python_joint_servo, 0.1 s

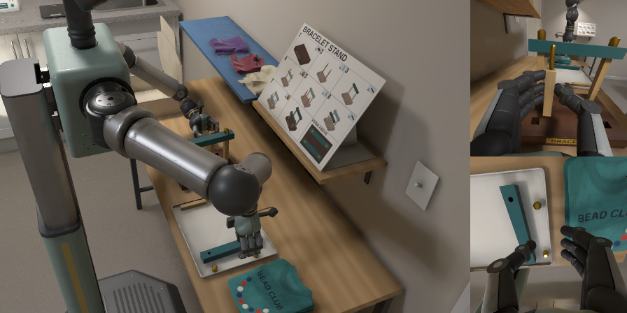R joints 91 65 -122 121 -62 -15 -128, 380 -333 102, 0 0 -100, -1 -100 0, 40, tips 0 -30 145, 23 28 147, 0 28 146, -23 28 147. L joints 34 53 -72 69 -25 70 114, 474 200 123, 7 -100 -1, -100 -7 1, 10, tips 0 16 144, 23 -12 146, 0 -12 146, -23 -12 146. Torso joints 844. Base. Camera -17 -1105 1113, 33 72 -61, 92 -39 3
right.servo_j([1.590, 1.139, -2.134, 2.103, -1.086, -0.266, -2.235])
right.gripper.move(0.040)
right.move_thumb(0.000, -0.030, 0.145)
right.move_index(0.023, 0.028, 0.147)
right.move_middle(0.000, 0.028, 0.146)
right.move_ring(-0.023, 0.028, 0.147)
left.servo_j([0.600, 0.927, -1.263, 1.205, -0.442, 1.225, 1.997])
left.gripper.move(0.010)
left.move_thumb(0.000, 0.016, 0.144)
left.move_index(0.023, -0.012, 0.146)
left.move_middle(0.000, -0.012, 0.146)
left.move_ring(-0.023, -0.012, 0.146)
torso.move(0.844)
base.move(0.000, 0.000, 0.000)

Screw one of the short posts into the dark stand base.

right.move_middle(0.000, 0.028, 0.147)
left.servo_j([0.628, 0.891, -1.281, 1.147, -0.450, 1.234, 1.998])
left.gripper.move(0.000)
left.move_thumb(0.000, -0.007, 0.134)
left.move_index(0.023, 0.001, 0.141)
left.move_middle(0.000, 0.000, 0.140)
left.move_ring(-0.023, 0.000, 0.141)
